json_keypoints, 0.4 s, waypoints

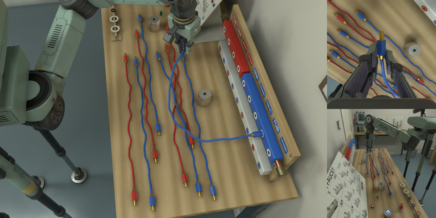R 697 148 186, 11 10 -99, 65 -76 -1, 14. Base. Camera 516 -519 935, 8 51 -86, 99 -16 0
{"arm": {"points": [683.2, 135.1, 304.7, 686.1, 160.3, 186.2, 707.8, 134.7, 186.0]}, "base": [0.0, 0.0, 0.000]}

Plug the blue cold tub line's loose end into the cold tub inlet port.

{"arm": {"points": [738.8, 88.7, 241.0, 754.9, 101.6, 122.4, 758.5, 82.0, 122.4]}, "base": [0.1, 0.0, 0.000]}
